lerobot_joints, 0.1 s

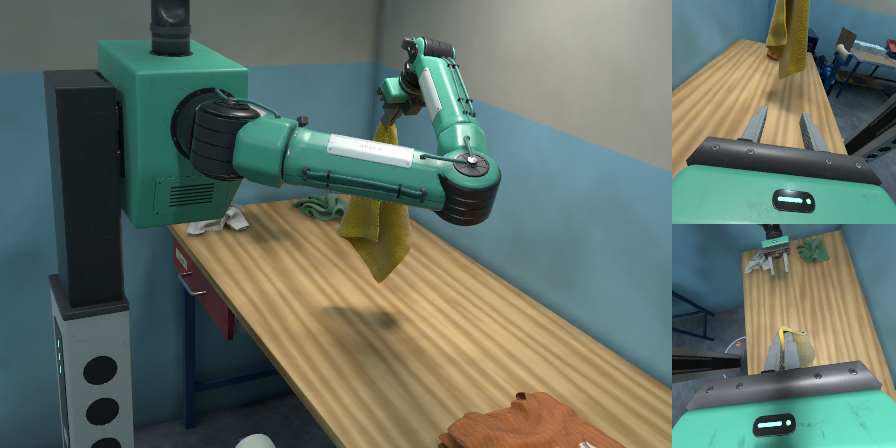R joints 82 39 -62 111 105 -74 -18, 522 -36 1295, 0 66 -75, 100 0 0, 3. L joints 56 71 -81 91 158 -64 -108, 521 316 1046, 0 -95 -31, -100 1 0, 49. Torso joints 781. Base. Camera -349 -1418 1696, 45 81 -37, 89 -46 6
{"right_j1.pos": 81.9, "right_j2.pos": 39.1, "right_j3.pos": -62.0, "right_j4.pos": 111.5, "right_j5.pos": 105.1, "right_j6.pos": -74.4, "right_j7.pos": -17.9, "right_grip.pos": 3, "left_j1.pos": 55.6, "left_j2.pos": 70.8, "left_j3.pos": -80.6, "left_j4.pos": 91.2, "left_j5.pos": 158.5, "left_j6.pos": -63.7, "left_j7.pos": -107.6, "left_grip.pos": 44, "t1.pos": 780.6, "forward.pos": 0.0, "left.pos": 0.0, "turn_left.pos": 0.0}

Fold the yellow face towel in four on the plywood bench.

{"right_j1.pos": 82.0, "right_j2.pos": 39.1, "right_j3.pos": -61.9, "right_j4.pos": 111.5, "right_j5.pos": 105.0, "right_j6.pos": -74.3, "right_j7.pos": -17.8, "right_grip.pos": 4, "left_j1.pos": 55.7, "left_j2.pos": 70.8, "left_j3.pos": -80.6, "left_j4.pos": 91.2, "left_j5.pos": 158.5, "left_j6.pos": -63.7, "left_j7.pos": -107.6, "left_grip.pos": 44, "t1.pos": 780.7, "forward.pos": 0.0, "left.pos": 0.0, "turn_left.pos": 0.0}
